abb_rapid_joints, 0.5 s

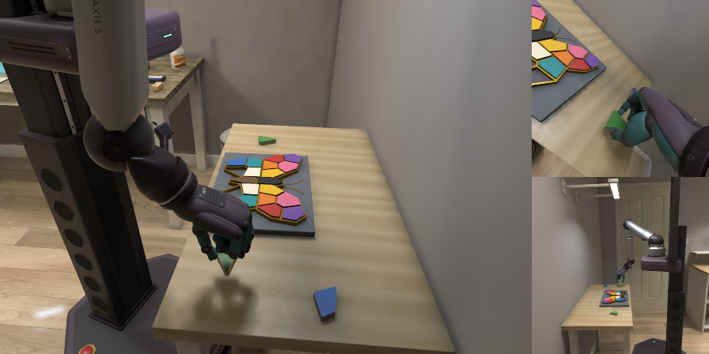R joints 34 65 -10 109 -76 -43 14, 419 -181 60, 0 0 -100, 89 45 0, 15, tips 15 26 124, 15 68 125, 7 44 71, -9 40 63, -21 39 57. Torso joints 846. Base. Camera 614 -515 444, -31 78 -54, 93 38 2
MoveAbsJ [34.3,64.7,-9.6,108.7,-75.8,-43.2,14.4], vmax, fine, tool0;
g_MoveTo 15.2;
Set_thumb [15.0,25.7,124.4];
Set_index [14.8,68.2,124.9];
Set_middle [6.5,43.7,70.7];
Set_ring [-9.4,40.0,62.7];
Set_little [-21.2,39.0,56.9];
Set_torso [846.1];
Set_base [0.0,0.0,0.0];

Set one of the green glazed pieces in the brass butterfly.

MoveAbsJ [18.7,64.3,-1.4,132.5,-6.1,-53.7,-0.5], vmax, fine, tool0;
g_MoveTo 0.2;
Set_thumb [15.9,34.9,122.5];
Set_index [16.0,58.8,123.1];
Set_middle [6.6,43.7,65.7];
Set_ring [-10.4,40.5,58.3];
Set_little [-21.4,41.1,53.0];
